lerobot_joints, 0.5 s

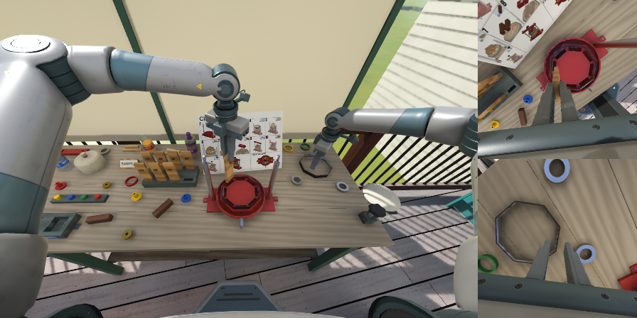R joints 96 48 -118 87 96 -67 -12, 650 -384 81, 0 0 -100, -75 66 0, 28. L joints 106 20 -101 106 -77 81 51, 543 27 254, 0 1 -100, -54 -84 -1, 11. Torso joints 740. Base. Head -1 46. Camera 137 -3 666, 69 -1 -72, -2 -100 0
{"right_j1.pos": 96.3, "right_j2.pos": 48.4, "right_j3.pos": -118.3, "right_j4.pos": 87.1, "right_j5.pos": 95.6, "right_j6.pos": -66.6, "right_j7.pos": -12.1, "right_grip.pos": 22, "left_j1.pos": 105.8, "left_j2.pos": 19.8, "left_j3.pos": -100.9, "left_j4.pos": 106.1, "left_j5.pos": -77.3, "left_j6.pos": 81.2, "left_j7.pos": 51.0, "left_grip.pos": 9, "t1.pos": 740.2, "forward.pos": 0.0, "left.pos": 0.0, "turn_left.pos": 0.0, "pan.pos": -1.1, "tilt.pos": 46.0}

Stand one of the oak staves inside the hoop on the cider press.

{"right_j1.pos": 96.3, "right_j2.pos": 48.3, "right_j3.pos": -118.3, "right_j4.pos": 87.1, "right_j5.pos": 95.6, "right_j6.pos": -66.7, "right_j7.pos": -12.0, "right_grip.pos": 22, "left_j1.pos": 106.9, "left_j2.pos": 5.3, "left_j3.pos": -102.3, "left_j4.pos": 100.9, "left_j5.pos": -75.5, "left_j6.pos": 76.8, "left_j7.pos": 91.3, "left_grip.pos": 0, "t1.pos": 739.6, "forward.pos": 0.0, "left.pos": 0.0, "turn_left.pos": 0.0, "pan.pos": -1.1, "tilt.pos": 46.0}
